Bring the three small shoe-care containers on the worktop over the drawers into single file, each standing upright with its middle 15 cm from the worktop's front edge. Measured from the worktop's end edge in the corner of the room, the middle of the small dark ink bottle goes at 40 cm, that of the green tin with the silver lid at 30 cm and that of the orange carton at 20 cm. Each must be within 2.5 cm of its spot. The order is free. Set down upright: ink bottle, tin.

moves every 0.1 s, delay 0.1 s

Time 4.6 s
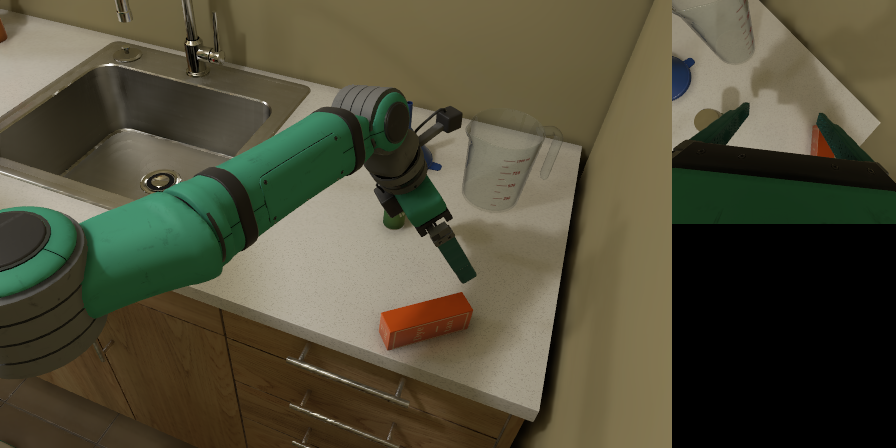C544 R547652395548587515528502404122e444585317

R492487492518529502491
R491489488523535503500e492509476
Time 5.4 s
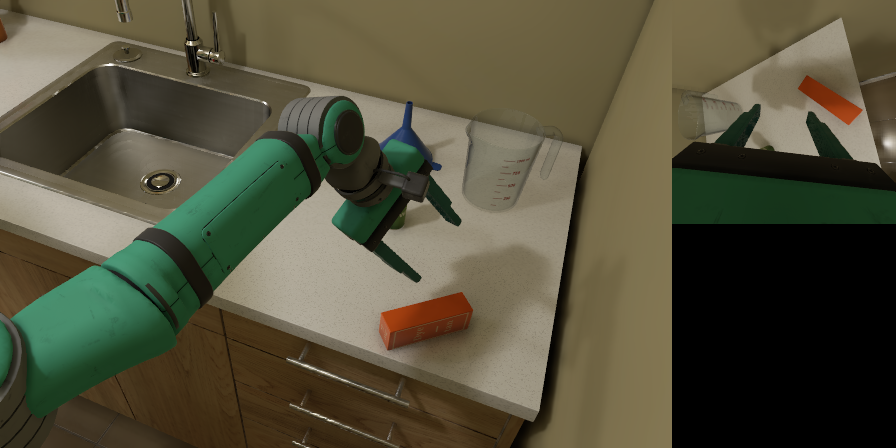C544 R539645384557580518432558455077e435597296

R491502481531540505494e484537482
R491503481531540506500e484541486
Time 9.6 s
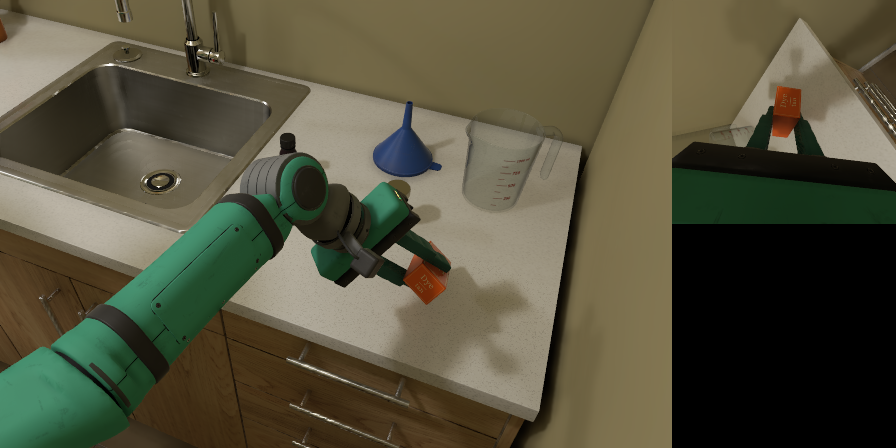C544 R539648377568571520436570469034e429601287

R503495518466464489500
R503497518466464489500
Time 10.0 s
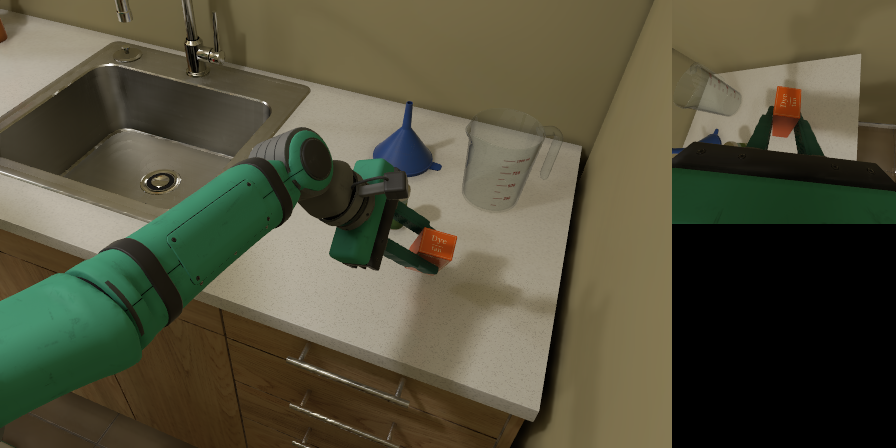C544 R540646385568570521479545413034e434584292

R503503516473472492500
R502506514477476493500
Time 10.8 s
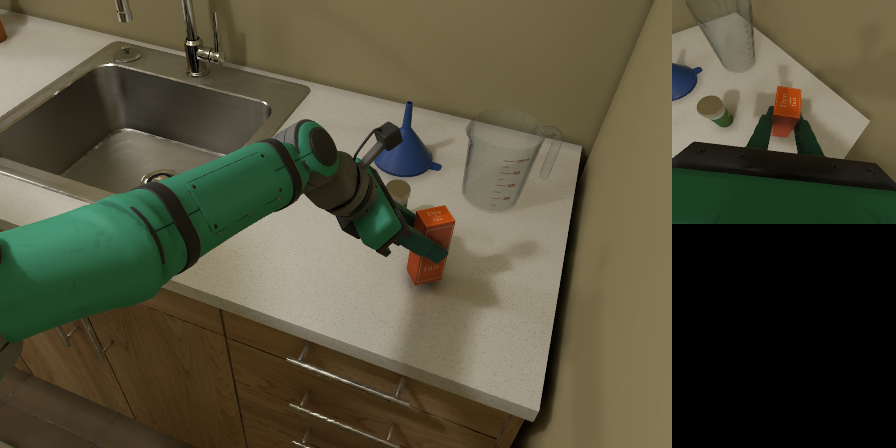C544 R542650391568571520529500404034e437572302

R499505501
R499510501500500500508
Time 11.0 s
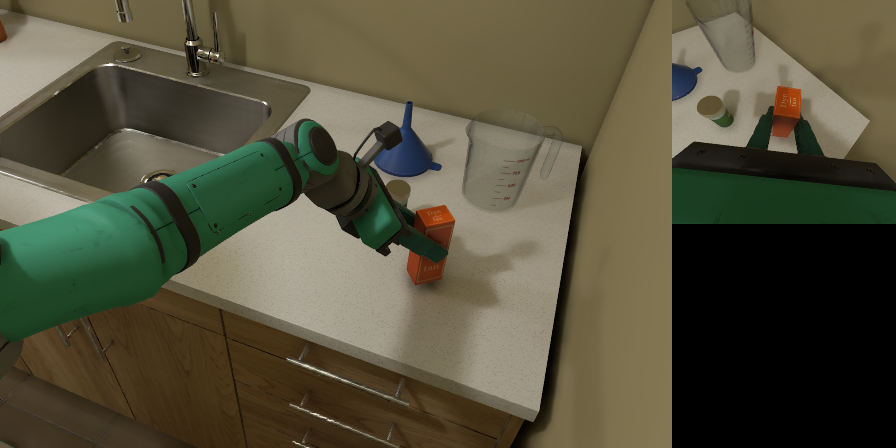C544 R541650392568571520529500404034e438573303

R499510500
R499507499
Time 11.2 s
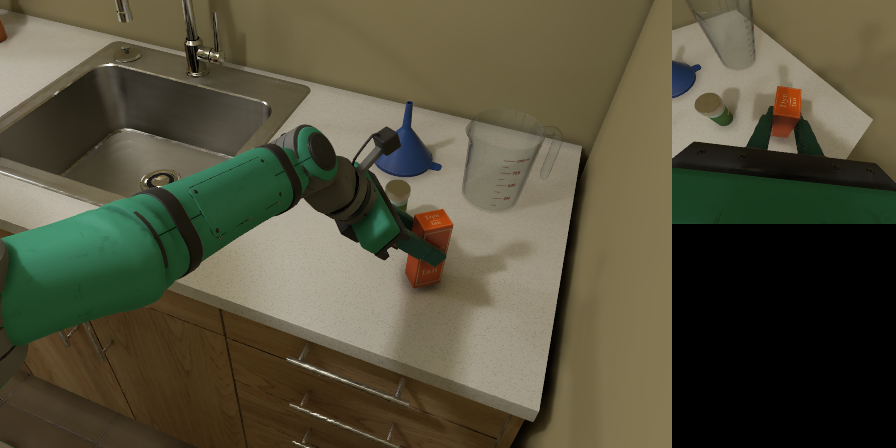C544 R541652392568571520529500404034e438574303

R500504500
R499502499
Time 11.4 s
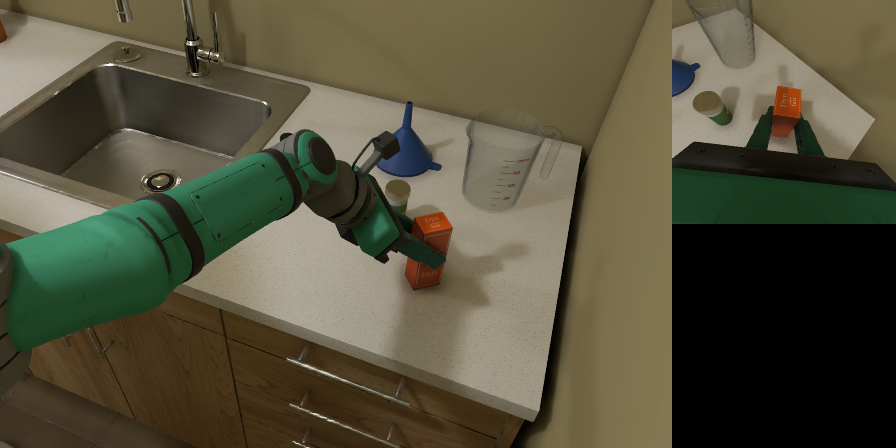C544 R541653392568571521529500404035e438575303

R500502499
R500502499
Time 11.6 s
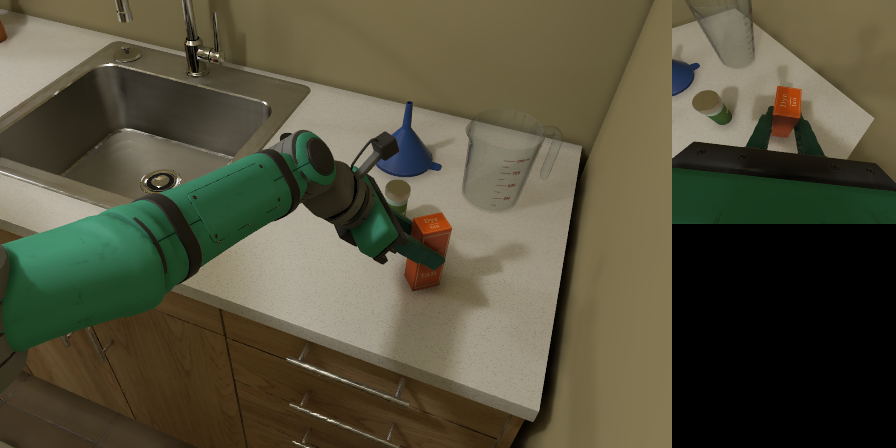C544 R541653391568570520529500404035e438575302

R501502501
hold
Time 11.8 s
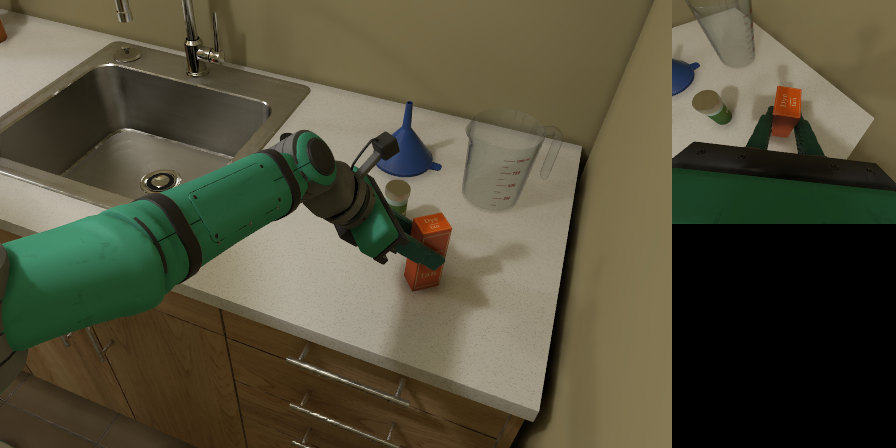C544 R541653391568571520529500404035e438575303

hold
hold
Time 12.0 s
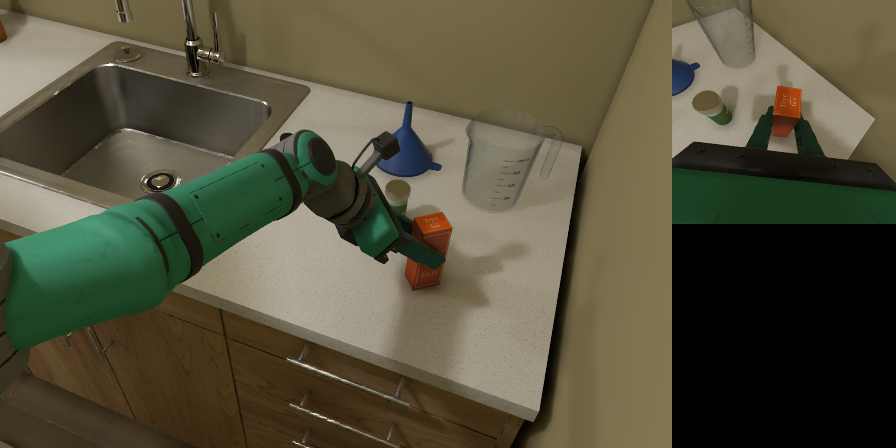C544 R541653392568571520529500404035e438575303

R500502500500500500531
R500502499
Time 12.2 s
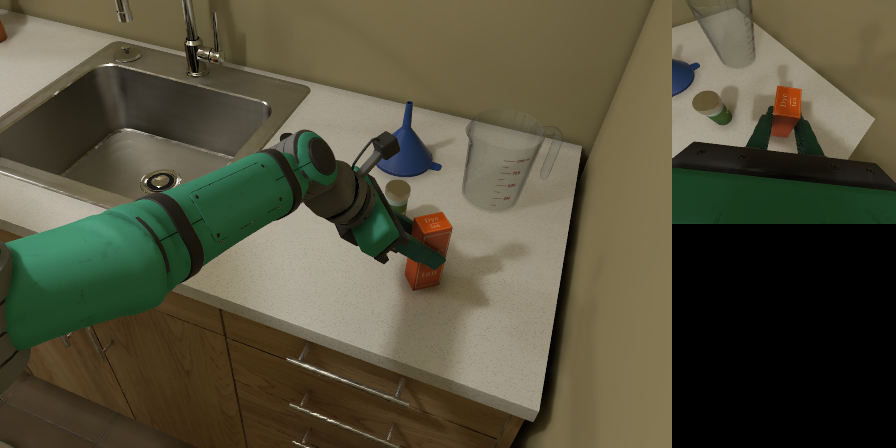C544 R541654392568571521529500404049e438575303

hold
hold
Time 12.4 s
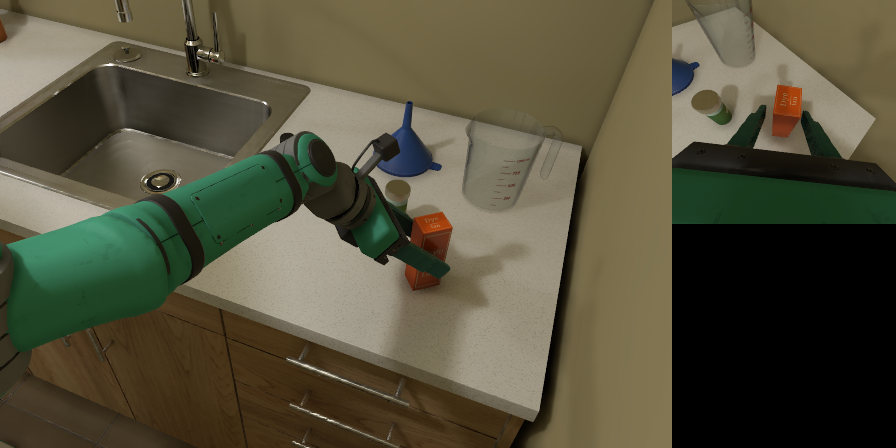C544 R541654392568571521529500404066e438575303

hold
hold
R491490497
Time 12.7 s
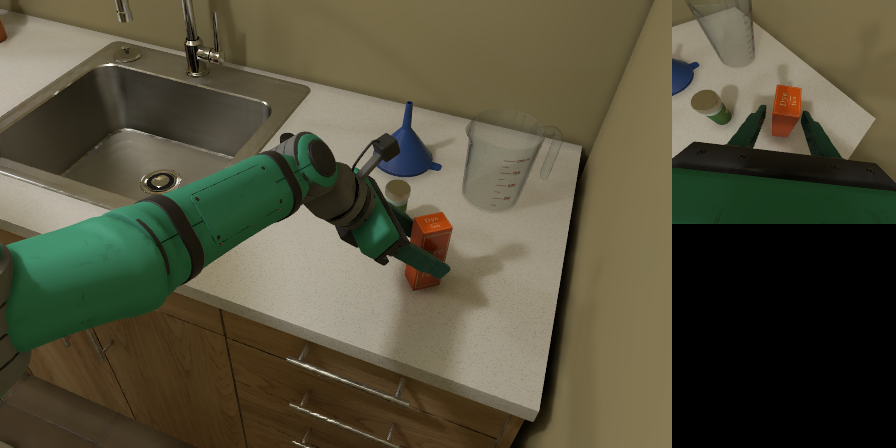C544 R541654392568571521529500404066e438575303

R481480494
R472470492
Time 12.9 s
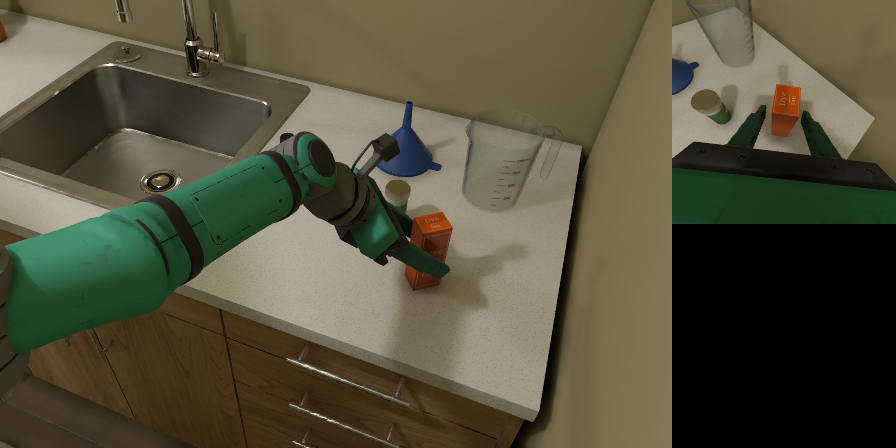C544 R538651391568571521529500404066e436572300

R467467494500501500525
R466473508500503500500
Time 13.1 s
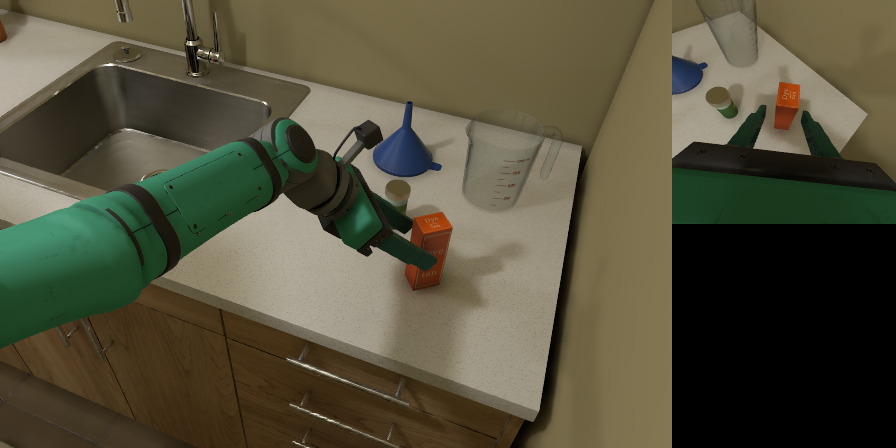C544 R532644389568570520529500404066e433566295

R469485526500504501540
R478500541500505501527
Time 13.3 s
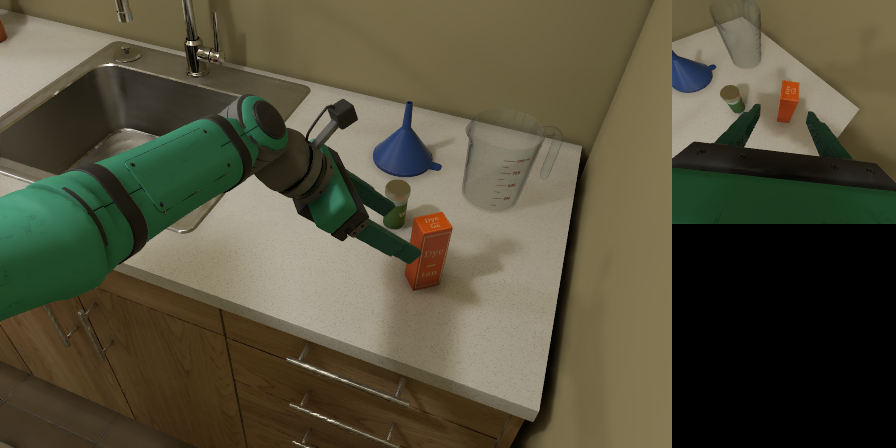C544 R526640391569570519527500404091e432564295

R488511548500506500516
R496520551500507500500
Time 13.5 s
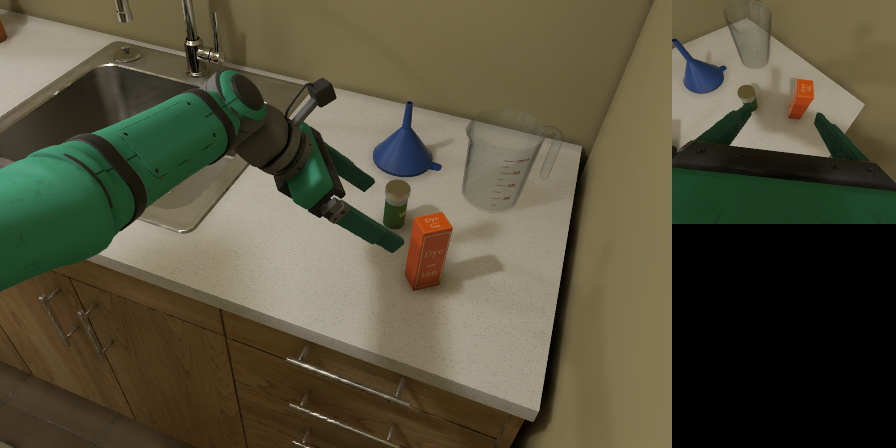C544 R521639399569571517524500403118e435563301

R502524548500506500500
R514531537500505500500
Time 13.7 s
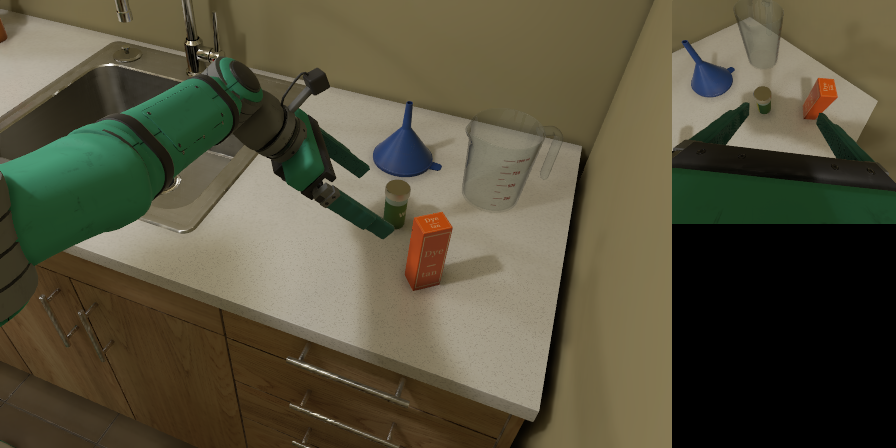C544 R520643410569571513519500402127e440567312

R524535524500504500500
R526531513500502500500
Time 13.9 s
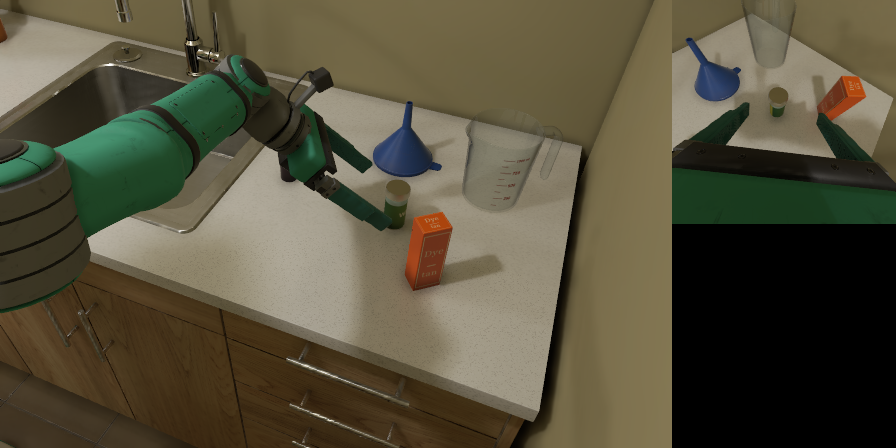C544 R523650419570571510515500401127e444572323

R523524506
R516515501
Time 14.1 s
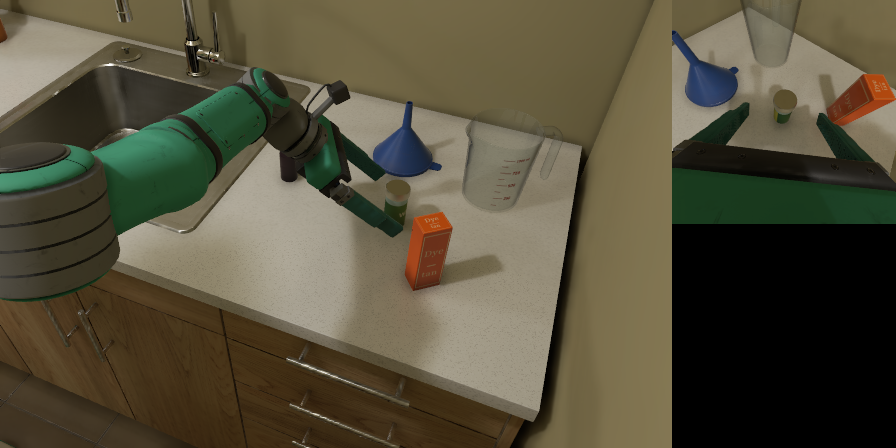C544 R529657422570571509513500401127e446578329

R508508500
R503502500
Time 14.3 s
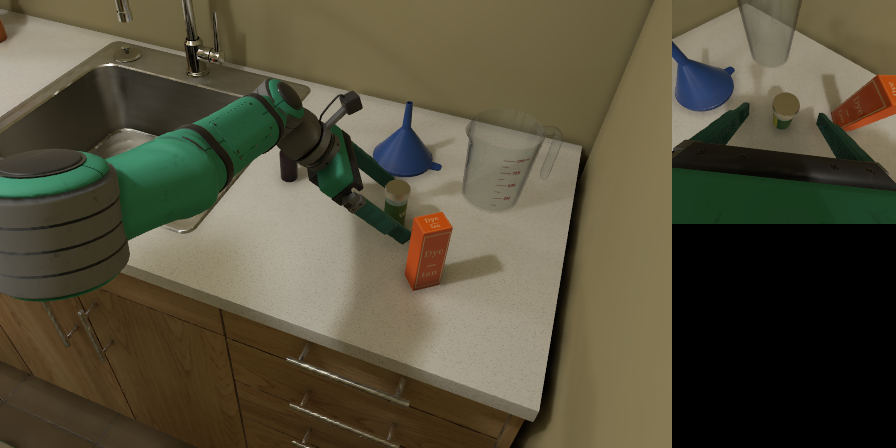C544 R532661422570571509513500401127e446581331

hold
hold
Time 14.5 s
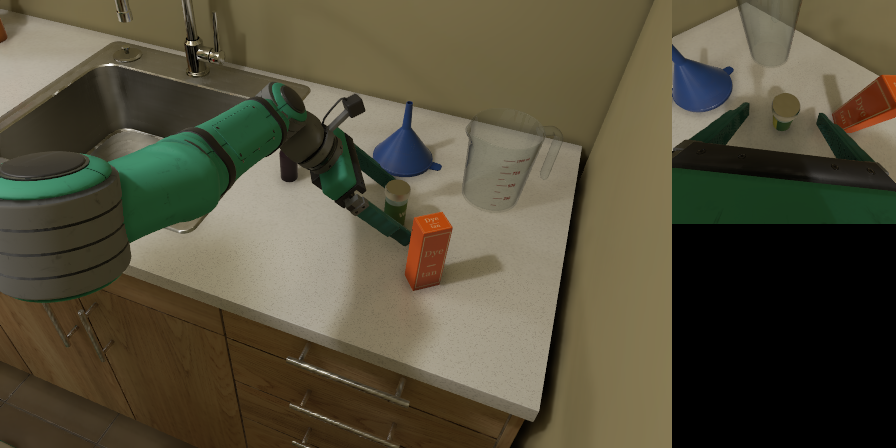C544 R533662423570571509513500401127e446582332

hold
R503503501500500500460
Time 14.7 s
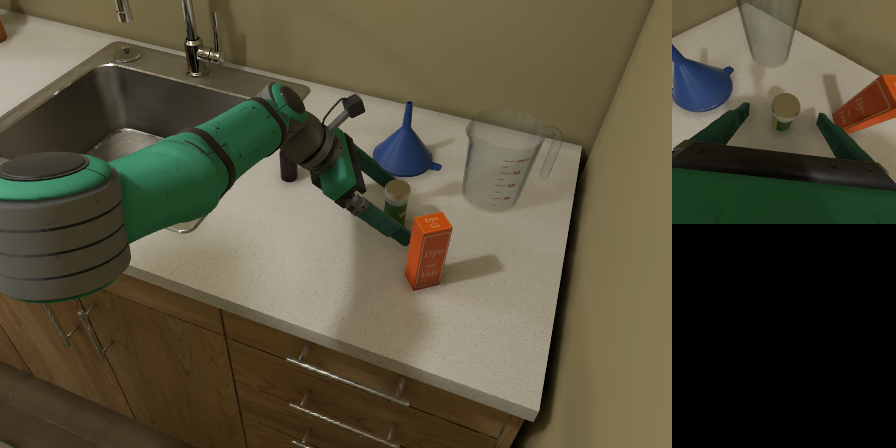C544 R533662423570571509513500401127e446582332

R506506502500500500460
R505505501500500500460
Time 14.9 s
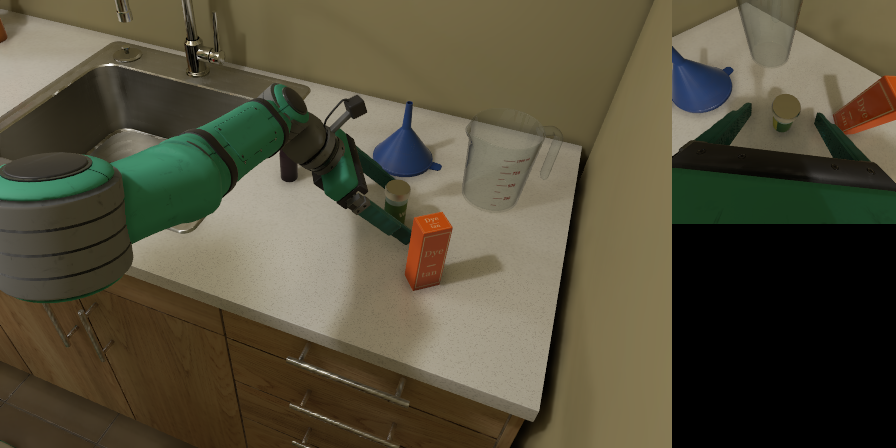C544 R534663423570571509513500401103e447582332

R502501500500500500460
R500500499500500500460
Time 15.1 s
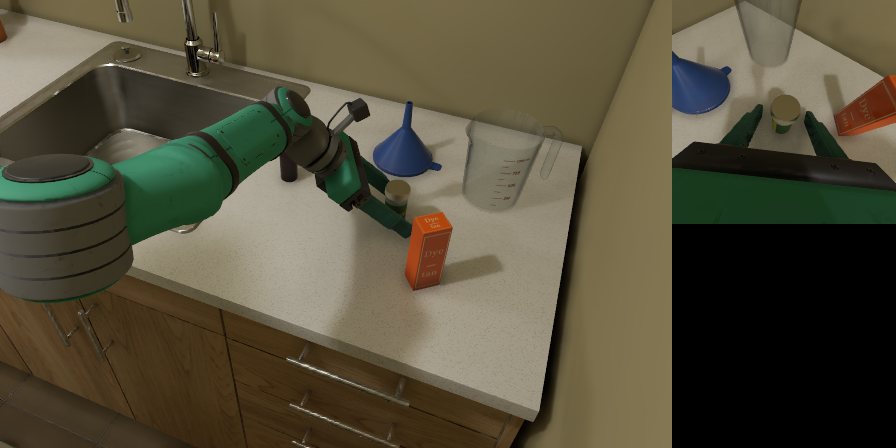C544 R535664423570571509513500401050e446583333

R500499501500500500460
R500500501500500500462
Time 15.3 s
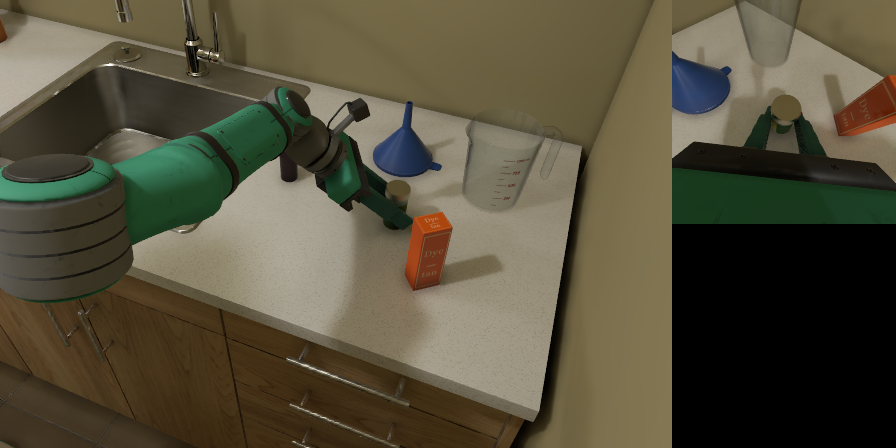C544 R535664423570571509513500401035e446583333

hold
R500500499
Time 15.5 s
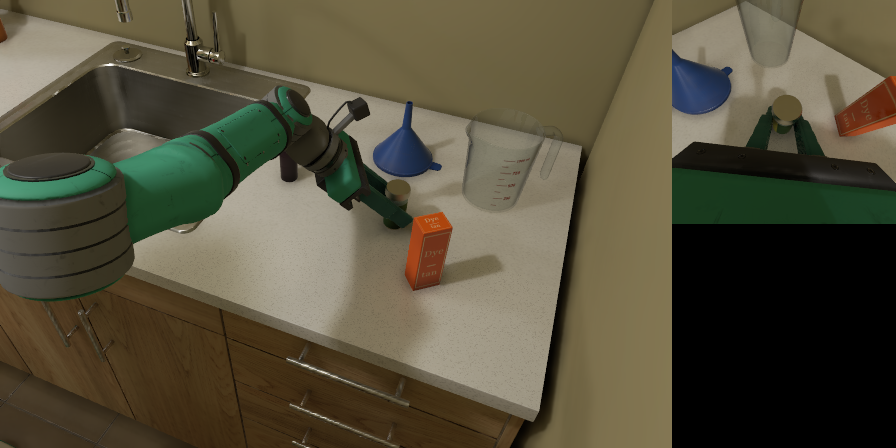C544 R535664423570571509513500401035e446583333

R500500498
hold
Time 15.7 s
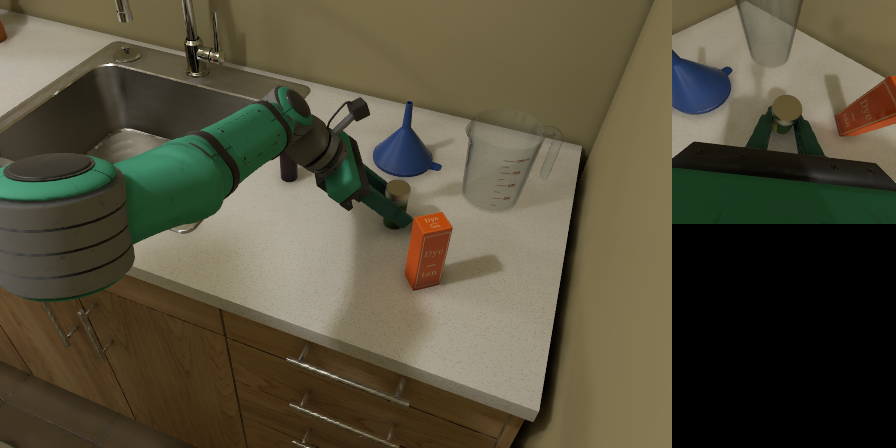C544 R535664423570571509513500401035e447583333

R500498499
R499490498
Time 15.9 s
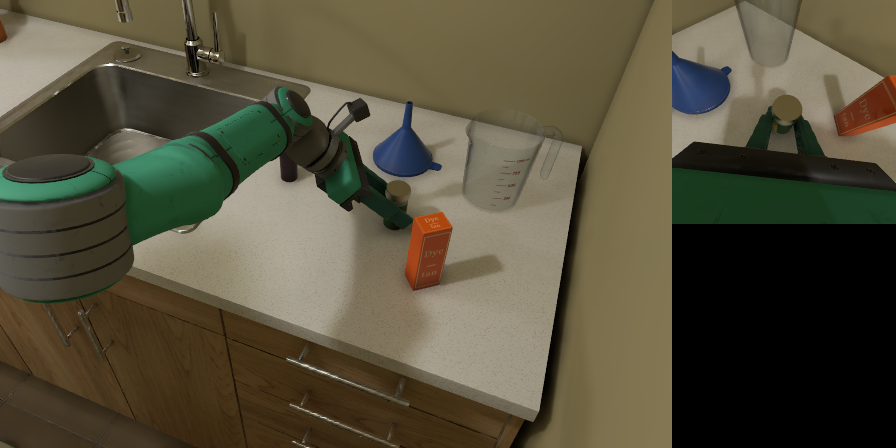C544 R535664423570571509513500401035e446583333

R496482494
R487481481
